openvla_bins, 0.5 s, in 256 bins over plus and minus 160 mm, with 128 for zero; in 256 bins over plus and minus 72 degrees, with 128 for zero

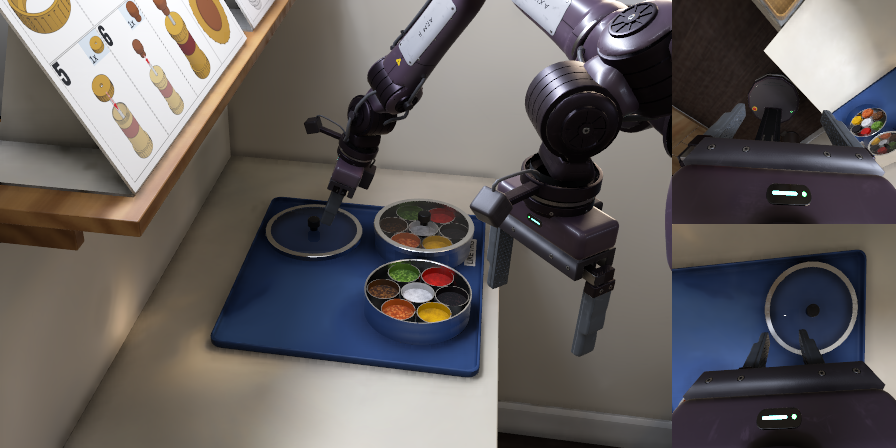R -10 -25 1551, -34 76 55, 17 -53 83, 42. L 197 80 829, -1 84 54, -52 -46 72, 110. Base. Camera 908, 1 -84 -54

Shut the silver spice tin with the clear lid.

106 113 172 128 128 128 98 128 128 128 128 128 128 255 128 128 128
